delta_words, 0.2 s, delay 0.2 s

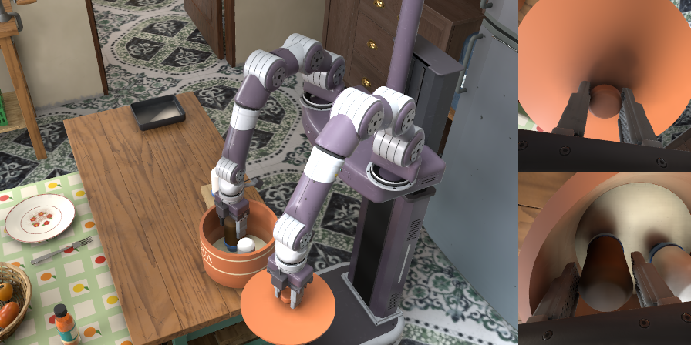R -61 1192 1116, 1 100 1, 70 0 -71, 61. L 82 1074 786, 1 100 1, 75 0 -66, 35. Base. Camera 1290, 1 66 75, 100 -1 0

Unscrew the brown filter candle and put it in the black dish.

R right 0 cw 55 L up 2 close 35
